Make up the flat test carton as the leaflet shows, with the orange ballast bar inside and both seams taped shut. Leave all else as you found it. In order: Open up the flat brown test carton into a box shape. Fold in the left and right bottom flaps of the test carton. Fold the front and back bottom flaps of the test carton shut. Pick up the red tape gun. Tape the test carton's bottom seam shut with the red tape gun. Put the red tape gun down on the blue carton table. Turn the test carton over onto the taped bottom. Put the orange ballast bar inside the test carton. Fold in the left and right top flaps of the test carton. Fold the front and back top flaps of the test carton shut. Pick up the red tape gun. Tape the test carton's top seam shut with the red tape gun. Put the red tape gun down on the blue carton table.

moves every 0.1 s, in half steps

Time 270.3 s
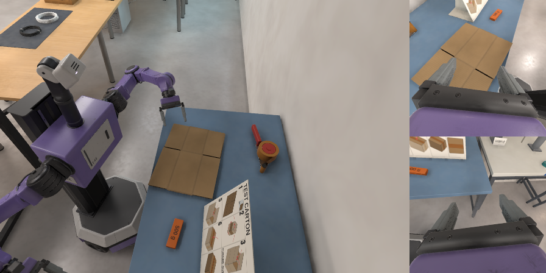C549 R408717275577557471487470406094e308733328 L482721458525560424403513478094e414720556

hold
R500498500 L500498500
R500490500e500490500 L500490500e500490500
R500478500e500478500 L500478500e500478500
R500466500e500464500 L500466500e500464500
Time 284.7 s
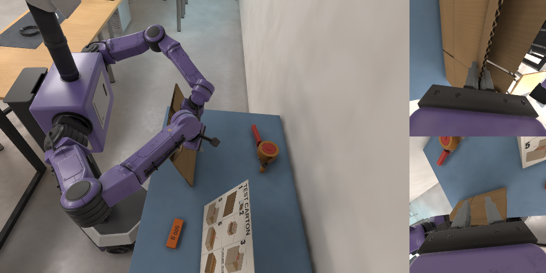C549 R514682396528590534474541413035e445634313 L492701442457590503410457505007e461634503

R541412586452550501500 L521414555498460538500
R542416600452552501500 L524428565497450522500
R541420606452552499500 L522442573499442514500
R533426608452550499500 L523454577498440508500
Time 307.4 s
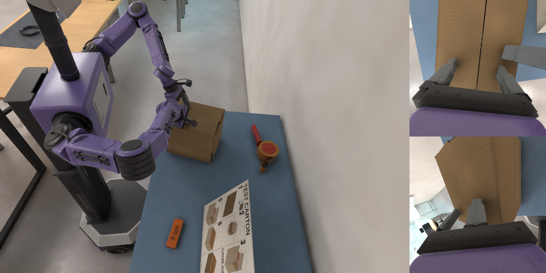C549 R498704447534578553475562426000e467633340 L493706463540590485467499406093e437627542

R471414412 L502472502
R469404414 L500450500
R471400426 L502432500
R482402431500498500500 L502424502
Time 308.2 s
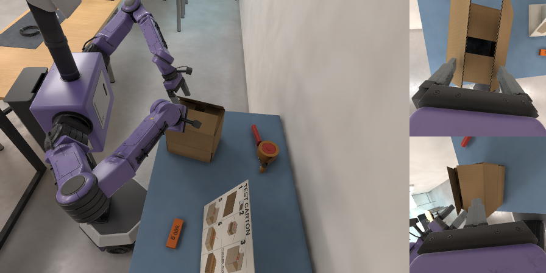C549 R501676415532576557492562422000e443633312 L493689464540591486468500405094e432621543

R574478369486448473540 L502480498
R564492370476442471540 L500480500
R557510376462438470527 L498480502
R553524385450438469500 L500480502
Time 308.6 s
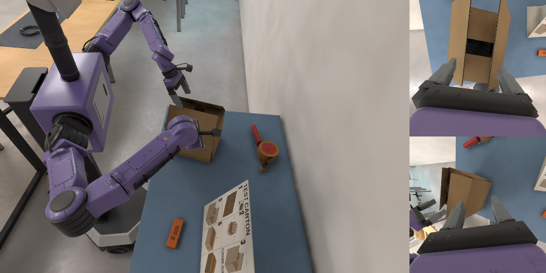C549 R511674396527578557524552418060e437639307 L493686463540591486468500405094e431620543

R554534395442440467500 L500480502
R556538402438442468500 L500480500
R559534410434444468500 L500480500
R561532414432446468500 L500480500
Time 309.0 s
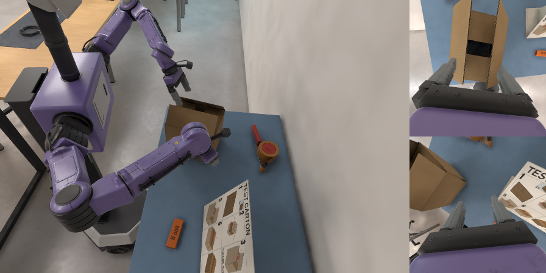C549 R522681377527590534562511423060e439636309 L493683463540591486468500405094e430619543

R563526418432448470500 L500480500
R563520420432448472500 L500480500
R565512422430448476500 L500478500
R562506426433450478500 L500480500
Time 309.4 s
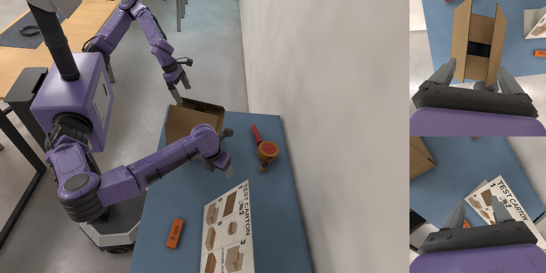C549 R533684364535593508581473449060e443632313 L493679463540591486468500405094e429618543

R545502447449464485500 L500486500
hold
R507498490
hold
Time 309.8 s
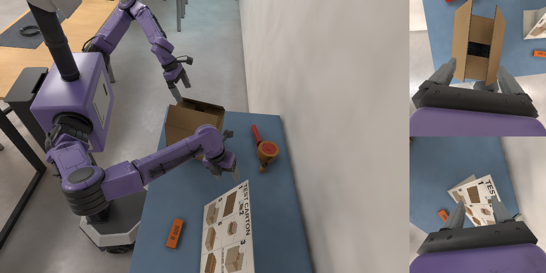C549 R537685359540592497585462464060e445629315 L493678463540591486468500405094e429617543

hold
R500500500
hold
hold
R500500504
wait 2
